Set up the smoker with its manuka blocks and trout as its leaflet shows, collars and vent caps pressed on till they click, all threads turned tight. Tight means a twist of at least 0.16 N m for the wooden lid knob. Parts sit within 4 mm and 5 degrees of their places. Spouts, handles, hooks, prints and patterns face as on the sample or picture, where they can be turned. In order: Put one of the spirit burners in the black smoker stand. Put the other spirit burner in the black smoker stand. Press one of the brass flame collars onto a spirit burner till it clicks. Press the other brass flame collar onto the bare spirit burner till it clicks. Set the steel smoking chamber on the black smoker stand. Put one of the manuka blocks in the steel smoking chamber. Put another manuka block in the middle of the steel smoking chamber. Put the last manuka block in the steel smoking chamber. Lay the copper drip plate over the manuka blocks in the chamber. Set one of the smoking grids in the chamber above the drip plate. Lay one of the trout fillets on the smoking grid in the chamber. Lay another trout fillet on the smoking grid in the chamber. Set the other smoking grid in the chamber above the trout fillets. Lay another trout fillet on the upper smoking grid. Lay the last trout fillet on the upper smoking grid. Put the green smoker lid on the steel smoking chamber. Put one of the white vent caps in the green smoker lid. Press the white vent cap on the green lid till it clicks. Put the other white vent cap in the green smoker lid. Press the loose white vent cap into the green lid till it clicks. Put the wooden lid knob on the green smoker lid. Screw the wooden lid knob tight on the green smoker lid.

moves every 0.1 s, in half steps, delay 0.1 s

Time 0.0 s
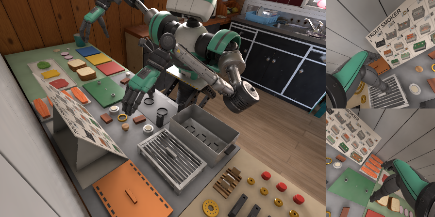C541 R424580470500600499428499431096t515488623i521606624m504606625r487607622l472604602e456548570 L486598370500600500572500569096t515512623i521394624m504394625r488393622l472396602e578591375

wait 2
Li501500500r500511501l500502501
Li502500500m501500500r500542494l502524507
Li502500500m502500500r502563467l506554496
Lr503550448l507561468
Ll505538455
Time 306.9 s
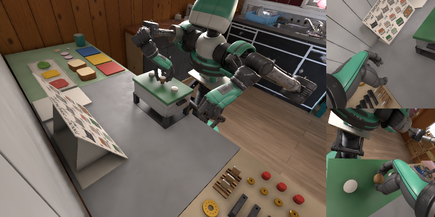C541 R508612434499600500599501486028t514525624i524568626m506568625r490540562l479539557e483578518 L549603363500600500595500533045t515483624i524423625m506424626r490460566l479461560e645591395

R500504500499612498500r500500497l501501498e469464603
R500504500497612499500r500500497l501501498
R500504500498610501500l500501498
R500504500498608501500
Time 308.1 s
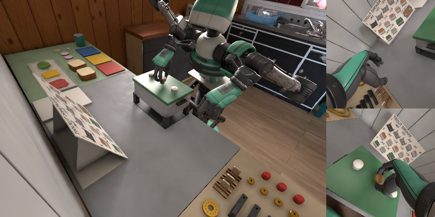C541 R509611434501600499422500438027t515525624i524567626m505567625r490542556l478542551e500543527 L550603363500600500595500533045t515483624i524423625m506424626r490460566l479461560e645591395

R499502498501612502500e535526404
R499502498501612502500e533536405
R501502497501612502500e516564408
R501502497501612502500e507584408
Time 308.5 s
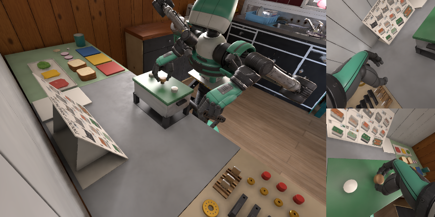C541 R509612434500600499401500513027t514524624i524567626m505567625r490542556l478542551e506551509 L550603363500600500595500533045t515483624i524423625m506424626r490460566l479461560e645591395

R499502498503584501500
R499502498503542501500
hold
hold
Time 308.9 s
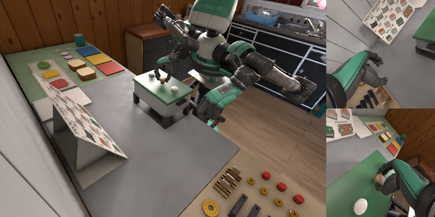C541 R509612434499600500419499558027t513525624i524567626m505567625r490542556l478542551e507559500 L550603363500600500595500533045t515483624i524423625m506424626r490460566l479461560e645591395

R499500498500498500500t506521494r500501500
R499500498500486500500t503510498i499494499m500496499
R499500498502468499500t499500500i500501500m500501500r500499500
R497500499501436497500t499499500r500499500
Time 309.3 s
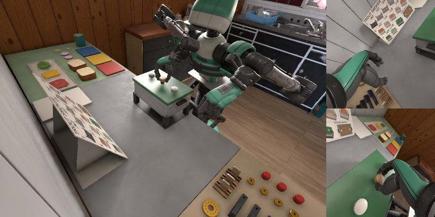C541 R509612435499600500415499553028t514524624i524568626m505567625r490543556l478542551e506558502 L549603363500600500595500533045t515483624i524423625m506424626r490460566l479461560e645591395

R497500499501404497500t499499500i500501500m500502500
R498500501502390499500t500498500i500502500m500502500e448484574
R501498502502388499500t500498500i500504500m500503500
R501498502502388499500t500496500i500507500m500505500r500498502l501498502
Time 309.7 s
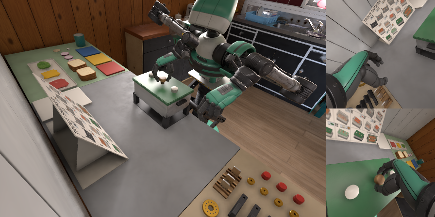C541 R508612434500600500401500489034t514521624i524570626m505570625r490542556l478542551e495555516 L549603363500600500595500533045t515483624i524423625m506424626r490460566l479461560e645592395

R501500502500386500500t501496500i500505499m501504500r500499506l500498505e437526587
R499502503500386500500t501499500r500499506l501498505
R501500502501386497500l500499503e446552575
R500500500501388497500r500500502l500500502
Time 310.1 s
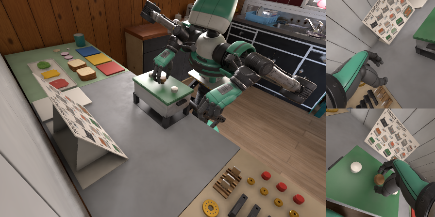C541 R509612434499600501440500420042t514518624i524575625m506574625r490540562l479539556e483563532 L549603363500600500595500533045t515483624i524423625m506424626r490460566l479461560e645592395

R500500500499388498500i500499500r500500502l500500502
R499500498499390498500r500500502e471568519
R497498499501390497500r500500502l501500502
R499498498501390497500r500500502
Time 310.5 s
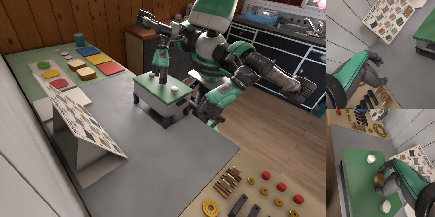C541 R508612434499600500516500401041t515519624i524575625m506574625r490540564l478539558e477577537 L549603363500600500595500533045t515483624i524423625m506424626r490460566l479461560e645591395

R500500500501388497500
R499500498502386499500e516538427
R499500498502386499500
R502498499500386500500
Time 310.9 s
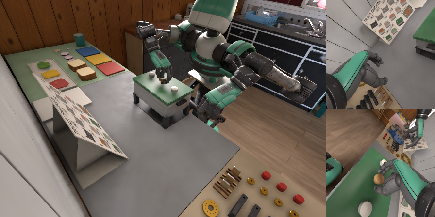C541 R508612434499600500582501443041t515519624i524574625m506574625r490540566l479539559e480586522 L549603363500600500595500533045t515483624i524423625m506424626r490460566l479461560e645591395

R502500499500386500500e553500400
R500500500502388499500e566478402
R500500500503392501500e576456411
R501496502501428502500
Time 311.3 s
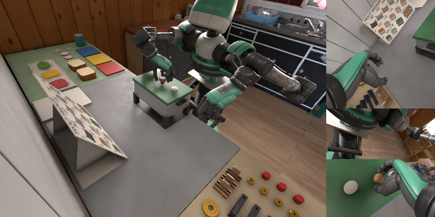C541 R508612434501600500598499520041t515519624i524574625m506575625r490540566l479539559e492583503 L549603363500600500595500533045t515483624i524423625m506424626r490460566l479461560e645592395

R501496502501470502500
hold
hold
hold
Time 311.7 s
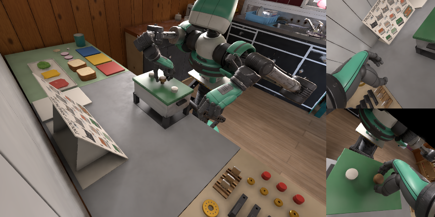C541 R508612435500600500591500542041t515519624i524574625m506575625r490540566l479539559e495581500 L549603363500600500595500533045t515483624i524423625m506424626r490460566l479461560e645592395

hold
R500500500501502502500t500505500i500496500m500495500e501488506
R500500500501506502500e500486507
R498498501500506500500i500496500m500495500e498488508
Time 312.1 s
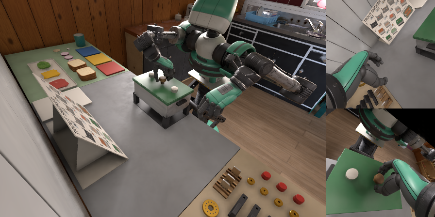C541 R508612434499600500591500541036t515521624i524572625m506572625r490540566l479539559e495579500 L549603363500600500595500533045t515483624i524423625m506424626r490460566l479461560e645591395

R500500500500506500500t500504500i500496500m500495500e497494506
R500500500500506500500i500496500m501500500e496494509
R498500501500508500500t501500500i499500500m500499500e493500511
R498500501500516500500t501508498i499497499m500496498r500500499l500500499e487502514
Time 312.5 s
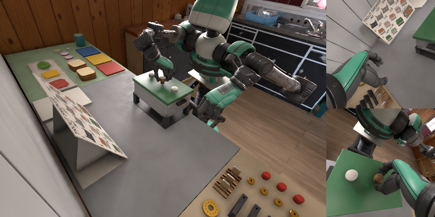C541 R508612434499600500593500537031t514524624i524569625m506570626r490540566l479539559e494578502 L549603363500600500595500533045t515483624i524423625m506424626r490460566l479461560e645591395

R500502500500530500500t502516496i498493498m499491497r500500497l500500498
R500502500498562501500t502515496i499492498l501500497
R500502500498592501500r500500497
R501502502498608501500t501515496i499492498m500492497r500500497l501501497
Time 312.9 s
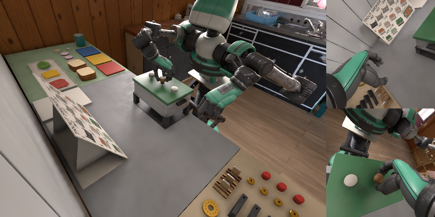C541 R508612434499600500600501505028t515525624i524569625m506568625r490540563l479539557e486579512 L549603363500600500595500533045t515483624i524423625m506424626r490460566l479461560e645591395

R500502500497612499500t501518495i499491498m500491497r500500497e453482603
R500502500497612499500t502520495i499490498m500490497r500500497l500500498
R500504500498612501500t502521494i498490498r500501497l500500498e485450591 Le499500498
R500504500498610501500m500490497l500500498
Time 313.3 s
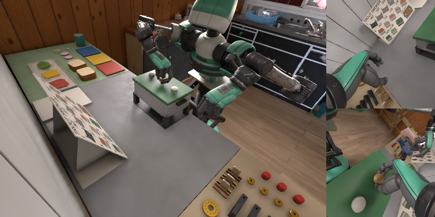C541 R508612434499600500573501432028t515525624i524568625m506568625r490540560l479540554e479572532 L549603363500600500595500533045t515483624i524423625m506424626r490460566l479461560e645591395

R500504500498606501500r500501498l500501498e523416556
R500504500498604501500
R500504500498604501500t502522494r499501498l500501499
R499504498498604501500e572402489
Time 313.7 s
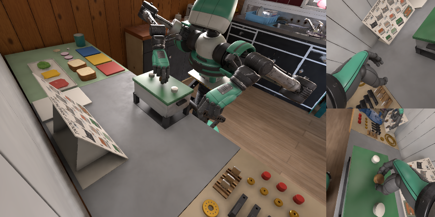C541 R509612434500600500506500400028t514525624i524568625m506568625r490541557l479541552e487554540 L549603363500600500595500533045t515483624i524423625m506424626r490460566l479461560e645591395

R497504499501606502500
R497504499501608502500e563448445
R497504499502610503500e537488428
R497504499499612503500e525512414
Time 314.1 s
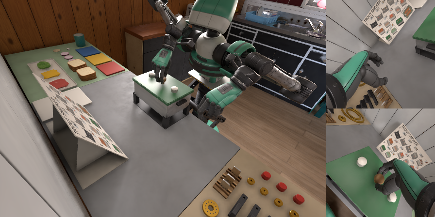C541 R509612434501600500436500423028t513525624i524568625m506568625r490542556l478541551e499543531 L550603363500600500595500533045t515483624i524423625m506424626r490460566l479461560e645591395

R497502499499614503500
R497502499502614503500e543516406
R497502499502612503500t505522494r500501499l500501500e536534406
R499502498501612502500e514566407
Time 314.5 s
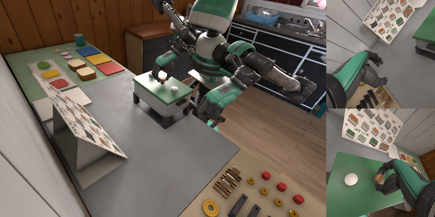C541 R509612434500600499400500493028t513525624i524568625m506568625r490542556l478541551e506547513 L550603363500600500595500533045t515483624i524423625m506424626r490460566l479461560e645591395

R499502498501612502500e503586413
R498502501503584501500
R500500500503542501500
hold
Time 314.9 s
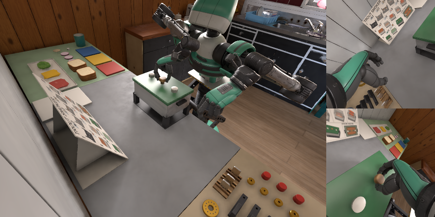C541 R509612434500600499417500556028t513525624i523568625m506568625r490543556l478542551e507558501 L549603363500600500595500533045t515483624i524423625m506424626r490460566l479461560e645591395

hold
R498500501502498499500t505521494
R498500501502486499500t502510498i500496499m500495499
R498500501501468502500t499500500i500501500m500501500
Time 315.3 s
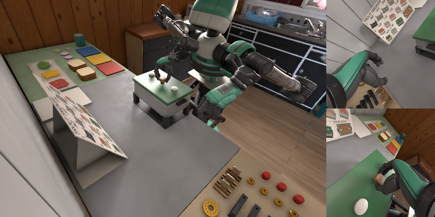C541 R509612434500600500417500555028t514525624i524568625m506568625r490543556l478542551e506558501 L550603363500600500595500533045t515483624i524423625m506424626r490460566l479461560e645591395

R498500501501436502500t499499500
R497500499502406499500t499499500i500502500m500502500
R498500501502390499500t500499500i500502500m500502500e446486575
R499498503502388499500t500498500i500504500m500503500
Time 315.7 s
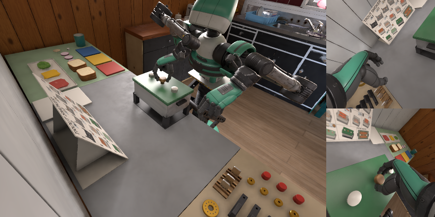C541 R508612434500600500400500509033t514522624i524570625m506570625r490543556l478542551e498556512 L549603363500600500595500533045t515483624i524423625m506424626r490460566l479461560e645591395

R501498502502388499500t500497500i500504500m500505500r500498503l500500502e440508585
R501500502502386499500t501497500r500498506l501498505
R501500502502386499500t501498500r500499504l501497504
R500500500501388497500r500501505l501498504e447552572
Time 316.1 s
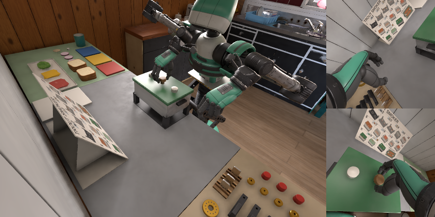C541 R509612434499600501425500433041t514519624i524574625m506575626r490541560l478541554e486561529 L549603363500600500595500533045t515483624i524423625m506424626r490460566l479461560e645591395

R500500500501388497500r500500505l500500503
R500500500499386498500
R500498500499388498500l500500502e471568521
R497498499501390497500
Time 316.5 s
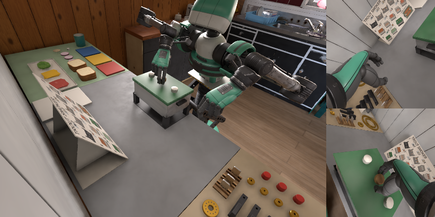C541 R509612435499600501497501400041t515518624i524574625m506575626r490541565l478540558e478573537 L549603363500600500595500533045t515483624i524423625m506424626r490460566l479461560e645591395

R499498498501390497500
R499500498501388497500
R499500498501388497500e515540425
R500500500501386497500
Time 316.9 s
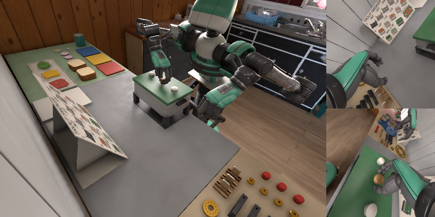C541 R508612434499600500569501427041t515518624i524574625m506575626r490541565l478539559e478585527 L549603363500600500595500533045t515483624i524423625m506424626r490460566l479461560e645592395

R502498499500386500500
R502500499500386500500e554496402
R500500500501388502500e566476402
R500498500503392501500e578454414
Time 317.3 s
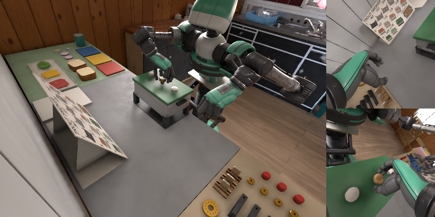C541 R508612434500600499600500500041t515518624i524574625m506575626r490541565l478539559e488585507 L549603363500600500595500533045t515483624i524423625m506424626r490460566l479461560e645591395

R501498502503428501500
R500496500501470502500
Rr500500501
hold
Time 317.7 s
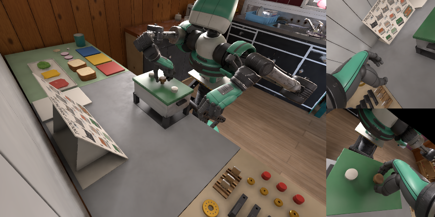C541 R509612434501600500591500542041t515518624i524574625m506575626r490541566l478539559e495581500 L550603363500600500595500533045t515483624i524423625m506424626r490460566l479461560e645591395

hold
hold
R500500500501502502500t500505500i500495500m500495500e500492504
R498500501500506500500e497488506
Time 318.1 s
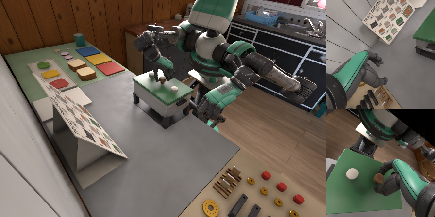C541 R508612434500600500591500542041t515519624i524574625m506575626r490541566l478539559e496580500 L549603363500600500595500533045t515483624i524423625m506424626r490460566l479461560e645592395

R498500501500506500500t500505500i500495500m501495500e496492509
R501500502500506500500t500505500i500501500m501495500e496490509
R500500500500506500500i500501500m500494500e497492506
R498498501500508500500t501504499i500497499m500498499e493498508
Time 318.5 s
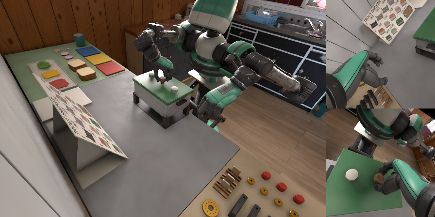C541 R508612434500600500593500538031t515524625i524571625m507569626r490541566l478539559e495578501 L549603363500600500595500533045t515483624i524423625m506424626r490460566l479461560e645591395

R500500500500516500500t501512497i499493499m499494497r500500497l501500498
R500502500498530501500i499493499
R500502500498564501500t502514497i499493499m500493498r500500497l501501497
R499502503498598501500t502516496i499492498m500492497r500500497
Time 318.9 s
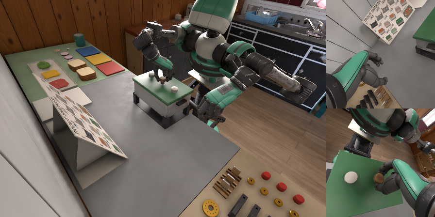C541 R508612434499600500598501521028t514525624i524569625m506568625r490541564l479539557e489579508 L549603363500600500595500533045t515483624i524423625m506424626r490460566l479461560e645592395

R499502503498616501500t502518495i499491498m500492497r500500497l500500498
R501504502497620499500t503520494i498490498m500491497r500500497l500500498e453480610
R501504502497620499500t504521494m500490497r500500497l500500498
R501504502497618499500l500501498e493438589
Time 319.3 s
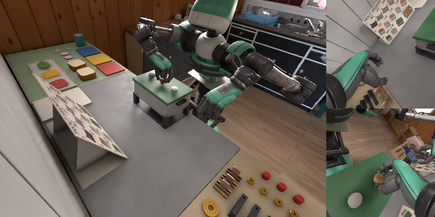C541 R508612434499600500582501443028t514526624i524569625m506568625r490540560l479540554e479575529 L549603363500600500595500533045t515483624i524423625m506424626r490460566l479461560e645591395

R500504500498612501500r500501497l500501498
R500504500500606500500
R502504499500602500500e546404524
R502504499498602501500i499490497m500491497r500501498l500501499
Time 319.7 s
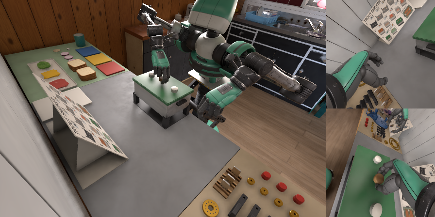C541 R508612434500600500517500401027t514525624i524568625m506567625r490541557l478541552e484558540 L549603363500600500595500533045t515483624i524423625m506424626r490460566l479461560e645592395

R500504500499602503500
R500504500499608503500
R499504498499614503500e561456437
R499504498500616504500e531500418
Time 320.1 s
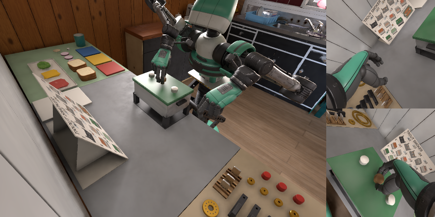C541 R509612435501600500437500422027t513526624i524568625m506568625r490542556l478542551e498542533 L550603363500600500595500533045t515483624i524423625m506424626r490460566l479461560e645591395

R498502497501618502500e531514406
R498502497501620502500e540518401
R499502498500606504500
R499502498502564503500t506522493i498491498r499501500e524516445
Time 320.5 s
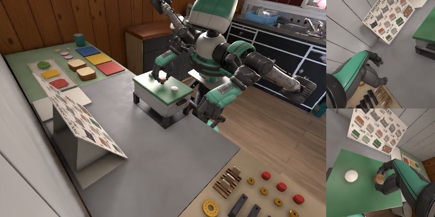C541 R509612435501600499401501484027t513525624i524568625m506567625r490542556l478542551e505546516 L550603363500600500595500533045t515483624i524423625m506424626r490460566l479461560e645591395

hold
hold
hold
R498500497501486502500t504515496i499494498m500494498
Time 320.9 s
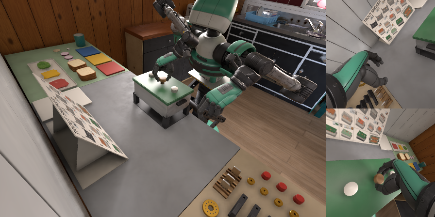C541 R509612435500600500400500502027t514525624i524568625m506567625r489543556l478542551e506547513 L549603363500600500595500533045t515483624i524423625m506424626r490460566l479461560e645591395

R496500498501468502500t500503500i500498500m500499500
R496500498500432500500t499499500i500501500m500501500
R498500497502400499500t499499500i500501500m500502500e442510575
R498502501502384499500t499499500i500502500m500502500
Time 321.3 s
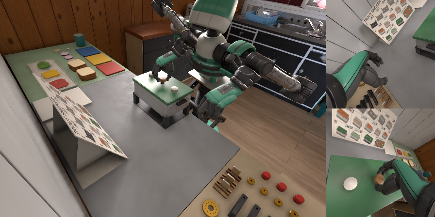C541 R509612434500600500405500469031t514523624i524569625m506569625r489543556l478542551e498547522 L550603363500600500595500533045t515483624i524423625m506424626r490460566l479461560e645591395

R499500503500380500500t500499500i500503500m500502500e429542585
R499498503500382500500t500497500i500505500m500505500r500499502l500499501
R500498500500384500500t501496500r500500504l501497503
R500500500500388500500t501498500r500499503l500499503e451574535
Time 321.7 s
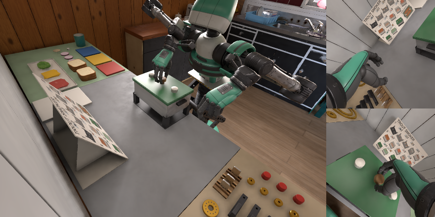C541 R509612435500600501460500408038t514520624i524573625m506573625r490542557l478541552e484559537 L549603363500600500595500533045t515483624i524423625m506424626r490460566l479461560e645591395

R499500498500392500500r500498506l501499505
R499500498499394498500l501499504
R497500499501392497500r500499505l501499504
R497500499502388499500
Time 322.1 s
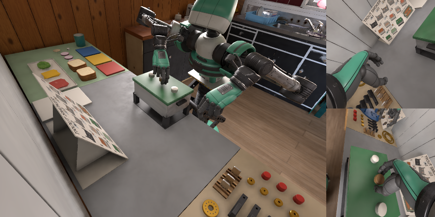C541 R508612434499600500535500406041t515519624i524574625m506575625r490540564l479539557e478575536 L549603363500600500595500533045t515483624i524423625m506424626r490460566l479461560e645592395

R499498498502384499500l500500502
R502498499501382497500e525536407
R502500499499380498500
R500500500500380500500
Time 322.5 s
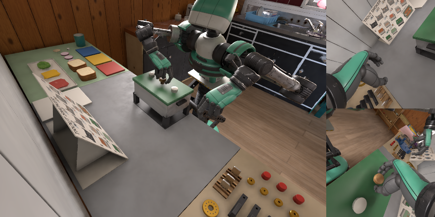C541 R508612434500600500593500463041t515519624i524574625m506575625r490540566l478539560e482584518 L549603363500600500595500533045t515483624i524423625m506424626r490460566l479461560e645592395

R500500500503380501500e575492390
R503498501503402501500e570478414
R503496501501446502500
hold
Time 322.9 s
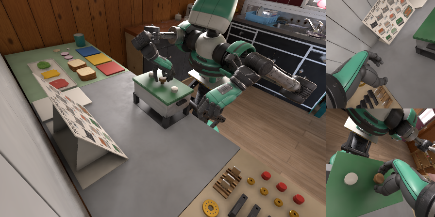C541 R509612434501600500593499536041t515519624i524574625m506575625r490540566l478539560e494582501 L549603363500600500595500533045t515483624i524423625m506424626r490460566l479461560e645591395

hold
hold
hold
hold
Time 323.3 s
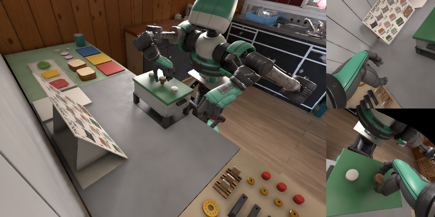C541 R508612434500600500592500538041t515519624i524574625m506575625r490540566l478539560e494582501 L549603363500600500595500533045t515483624i524423625m506424626r490460566l479461560e645591395

hold
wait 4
R498500501
hold
hold
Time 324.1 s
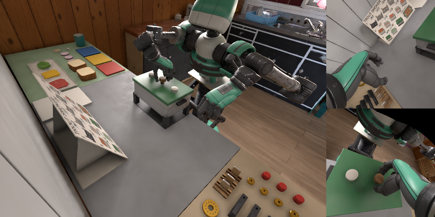C541 R508612434500600500592500538041t515519624i524574625m506575625r490540566l478539560e494582501 L549603363500600500595500533045t515483624i524423625m506424626r490460566l479461560e645591395

hold
R499500503501502502500t500505500i500496500m500495500
R498500501501504502500e499490505
R498500501500506500500t500505500i500496500m500495500e497486506
R500500500500506500500t500504500i500496500m501500500e497490506
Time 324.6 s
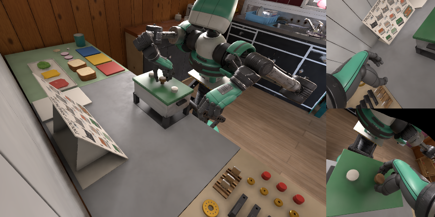C541 R508612435499600500593501537033t515523624i524571625m506572626r490540566l478539560e494580502 L549603363500600500595500533045t515483624i524423625m506424626r490460566l479461560e645591395

R500500500500506500500t500504500i500501500m500500499e496496509
R500500500500508500500t500499500i499500500m500499499
R500500500500516500500t501510498i499495499m499493498r500500499l501500499
R500502500500530500500t502521493i498487497m499487496r500500497l501500497
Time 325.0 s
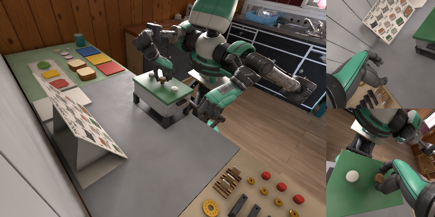C541 R508612435499600500595501531032t515525624i524571625m506572625r490540566l478539560e492580503 L549603363500600500595500533045t515483624i524423625m506424626r490460566l479461560e645591395

R500504500498564501500t503530489i498484496m499484495
R500504500498598501500r500500497l501500497
R500504500497616499500i498484495r500500497l501501497e440496608
R500504500497620499500
